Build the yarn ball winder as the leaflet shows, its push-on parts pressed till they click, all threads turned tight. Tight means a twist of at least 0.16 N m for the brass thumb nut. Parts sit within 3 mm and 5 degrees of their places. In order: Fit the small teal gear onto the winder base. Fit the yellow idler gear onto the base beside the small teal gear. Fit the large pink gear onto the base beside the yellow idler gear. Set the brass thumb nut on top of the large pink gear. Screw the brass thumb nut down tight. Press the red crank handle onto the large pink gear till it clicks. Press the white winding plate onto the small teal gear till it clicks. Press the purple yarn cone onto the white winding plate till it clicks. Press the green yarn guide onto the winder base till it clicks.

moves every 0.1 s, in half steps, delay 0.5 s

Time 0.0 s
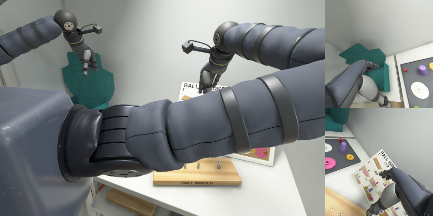C523 R536549401500600500498500600096t515488623i521606624m504606625r487607622l472604602e559511300 L416536448500600500503500400096t515512623i521394624m504394625r487393622l472396602e350520389

hold
R500496500 L500496500
R500490500e500490500 L500490500e500490500
R500480500e500478500 L500480500e500478500
R499470499e500468500 L499470499e500468500
R499460499e500462500 L499460499e500462500
R499452499e500458500 L499452499e503456500
R500448500e500458503 L500448500e503454500
R500454500e501458501 L500454500e501456499
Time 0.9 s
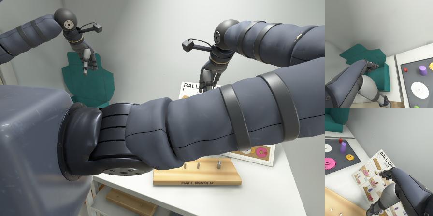C523 R536547401500600500498500600096t515488623i521606624m504606625r487607622l472604602e559510300 L416535448500600500503500400096t515512623i521394624m504394625r487393622l472396602e350519389

R500458500e500458500 L501458499e500458500
R500458500e500458500 L500460500e500460500
R500458500e500458500 L500458500e500458500
R500458500e500458500 L500458500e500458500
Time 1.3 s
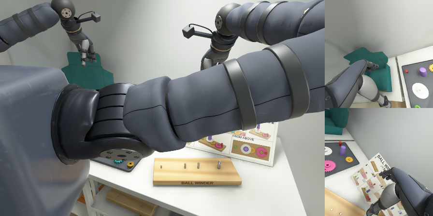C523 R536538401500600500498500600096t515488623i521606624m504606625r487607622l472604602e559502300 L416525448500600500503500400096t515512623i521394624m504394625r487393622l472396602e350511389

R500460500e500458500 L500460500e500460500
R500460500e500460500 L500460500e500460500
R499462499e500460500 L500462500e500460500
R499460499e500460500 L499460499e500460500
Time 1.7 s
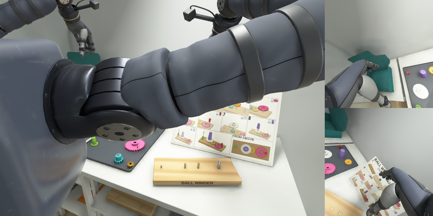C523 R536528401500600500498500600096t515488623i521606624m504606625r487607622l472604602e559493300 L416515448500600500503500400096t515512623i521394624m504394625r487393622l472396602e350501389

R500458500e500460500 L499458499e500460500
R500458500e500460500 L500458500e500460500
R500460500e500460500 L500460500e500460500
R500462500e500460500 L500462500e500462500
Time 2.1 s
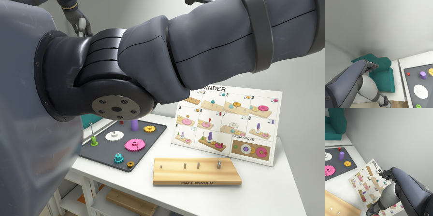C523 R536519401500600500498500600096t515488623i521606624m504606625r487607622l472604602e559484300 L416506448500600500503500400096t515512623i521394624m504394625r487393622l472396602e350492389

R500462500e500460500 L500462500e500460500
R499460499e500460500 L500462500e500460500
R499458499e500460500 L499458499e500460500
R500460500e500460500 L499460499e500460500
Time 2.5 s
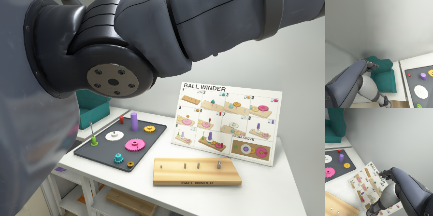C523 R536510401500600500498500600096t515488623i521606624m504606625r487607622l472604602e559475300 L416497448500600500503500400096t515512623i521394624m504394625r487393622l472396602e350483389

R500466500e500460500 L500464500e497462500
R500474500e501460499 L500472500e496466501
R499482501e500474500 L500484500e496478501
L499494501
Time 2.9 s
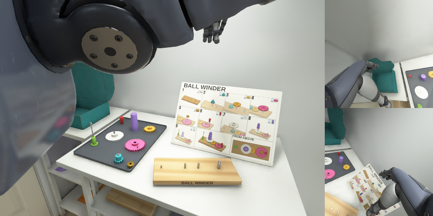C523 R536500401500600500498500600096t515488623i521606624m504606625r487607622l472604602e559464300 L416487448500600500503500400096t515512623i521394624m504394625r487393622l472396602e350472389

R500498500 L499498501
hold
hold
hold
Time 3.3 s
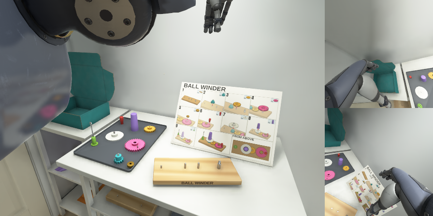C523 R536494401500600500498500600096t515488623i521606624m504606625r487607622l472604602e559456300 L416481448500600500502500400096t515512623i521394624m504394625r487393622l472396602e350464389

hold
Ri501500500r500494501l500499500
Ri502500500m501500500r500467498l502482507
Rm502500500r502439474l505451500
Rm502500500r502446453l507438474
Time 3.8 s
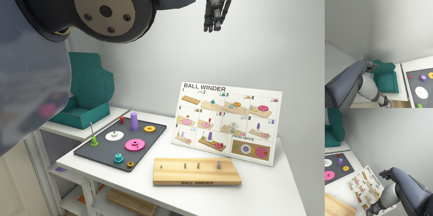C523 R536494401500600500498500600096t515488623i521606624m504606625r487607622l472604602e559456300 L416481448500600500503500400096t515512623i521394624m504394625r487393622l472396602e350464389

Ri501500500r504471452l505458454
Rr502493474l503487461
Rr500499492l501500483
Rr500500495l501500494
hold
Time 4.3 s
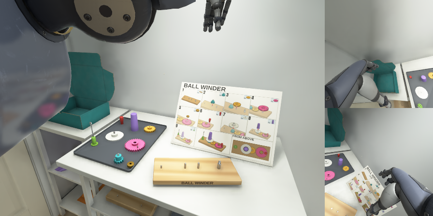C523 R536494401500600500498500600096t515488623i523605624m505606625r486568617l473581609e559456300 L416481448500600500503500400096t515512623i521394624m504394625r487393622l472396602e350464389

R500508500499500501500r500501497
R500524500496502501500l500500499e507514507
R499542501493506504500e514528515
R497558506490508507500e518538522
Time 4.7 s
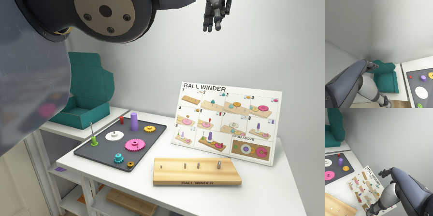C523 R536494401500600500498500600096t515488623i524605624m506606625r490539571l478539563e559456300 L416481448500600500503500400096t515512623i521394624m504394625r487393622l472396602e350464389

R493574507487506507500e519548532 L500500500
R483588508486506505500e520558536
R473598509484508504500e518564546
R460608507483508502500e515572554
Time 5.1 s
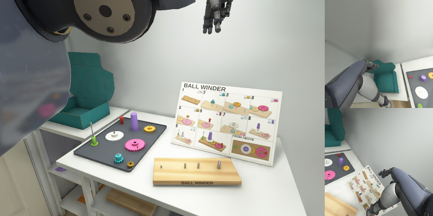C523 R536497401499600498499502600096t515488623i524605624m506606625r490540567l479539560e561459302 L416481448500600500503500400096t515512623i521394624m504394625r487393622l472396602e350464389

R446612509483506502500e512580563
R430610510484504501500
R419606510487502498500
R406600508490498495500e486580582
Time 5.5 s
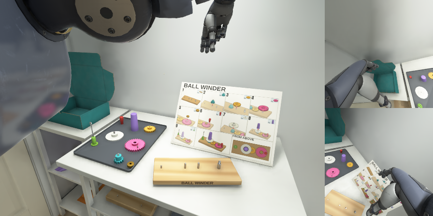C523 R534512402494599489503511599096t515488623i524605624m506606625r490540566l479539560e564468307 L416481448500600500502500400096t515512623i521394624m504394625r487393622l472396602e350464389

R394588506496496493500e477574584
R387574504500496492500e467568588
R383564500505494493500e457566586
R383552500510492493500e454554583
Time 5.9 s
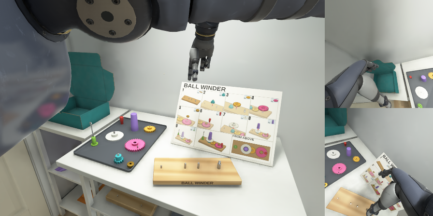C523 R522536403492597477508524597096t515488623i524605624m506606625r490540566l479539560e566485321 L416481448500600500503500400096t515512623i521394624m504394625r487393622l472396602e350464389

R384538496514492495500e447544581
R389526491516490496500e443540574
R394518489516490499500e442534567
R404508488517492501500e444526560
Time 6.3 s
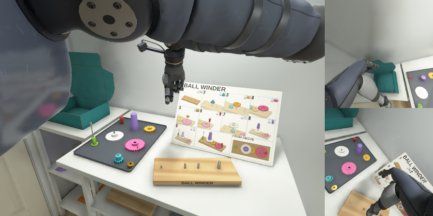C523 R500557404497596472507528596096t515488623i524605624m506606625r490540566l479539560e560502340 L416481448500600500503500400096t515512623i521394624m504394625r487393622l472396602e350464389

R417502487518492502500e449520550
R430500486517492503500e455514539
R444498487513494505500e463510531
R459496489508496503500e472506523
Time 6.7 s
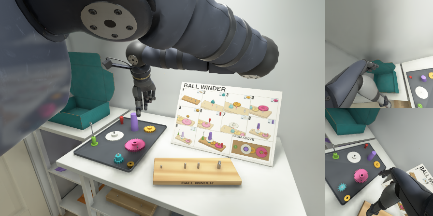C523 R471566403503599483500517599096t515488623i524605624m506606625r490540566l479539560e545514362 L416481448500600500503500400096t515512623i521394624m504394625r487393622l472396602e350464389

R473498492507496502500e481504515
R486498497
hold
hold
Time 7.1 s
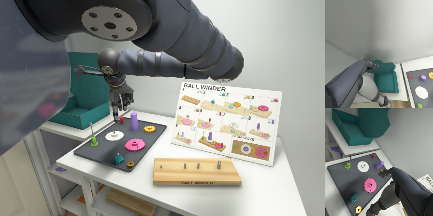C523 R454567401501600496494504600096t515488623i524605624m506606625r490540566l479539560e535518371 L416481448500600500503500400096t515512623i521394624m504394625r487393622l472396602e350464389

hold
R503508494t500507501i500489501m500492500
R506518489t500512501i500485501m500488500
R508546485t500512501i500487500m500488500
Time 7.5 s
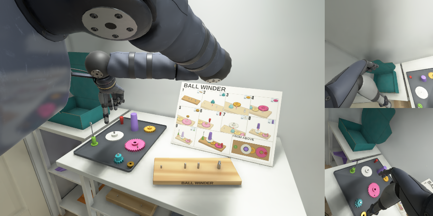C523 R448567400500600500492500600096t515488623i524605624m506606625r490540566l479539560e532518373 L416481448500600500503500400096t515512623i521394624m504394625r487393622l472396602e350464389

R508572485t500512500i500489500m500488500
R508590485t500513500i500488500m500488500e504532475
R508594485t500513500i500488500m500488500e502530476
R506586486t500512500i500488500m500488500e498530477
